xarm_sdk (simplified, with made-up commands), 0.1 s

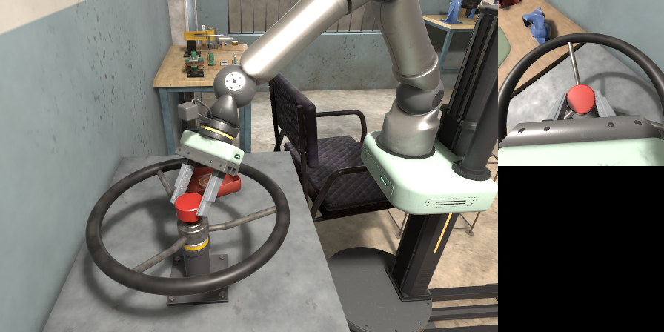R 633 367 204, 39 50 -77, 79 -62 0, 50. Base. Camera 566 852 589, -6 -84 -54, -100 8 0
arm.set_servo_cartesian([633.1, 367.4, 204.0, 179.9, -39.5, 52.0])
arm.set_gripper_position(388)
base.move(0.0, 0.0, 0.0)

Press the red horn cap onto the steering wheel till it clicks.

arm.set_servo_cartesian([632.4, 367.0, 195.0, 180.0, -39.4, 51.9])
arm.set_gripper_position(311)
base.move(-0.2, 0.0, 0.0)
